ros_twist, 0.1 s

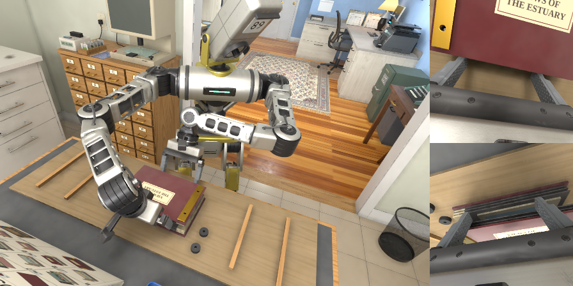R 494 -203 56, -39 18 -91, -42 -91 0, 110. L 341 -132 56, 39 -17 -90, -41 -91 0, 110. Base. Camera 911 -102 626, -80 11 -59, 7 99 9

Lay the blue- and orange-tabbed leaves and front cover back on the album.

right_twist: {linear: {x: 0.002, y: -0.001, z: -0.011}, angular: {x: 0.00, y: 0.00, z: 0.00}}
right_gripper: {position: 0.110}
left_twist: {linear: {x: 0.009, y: 0.004, z: -0.008}, angular: {x: 0.00, y: 0.00, z: 0.00}}
left_gripper: {position: 0.110}
cmd_vel: {linear: {x: 0.000, y: 0.000}, angular: {z: 0.00}}
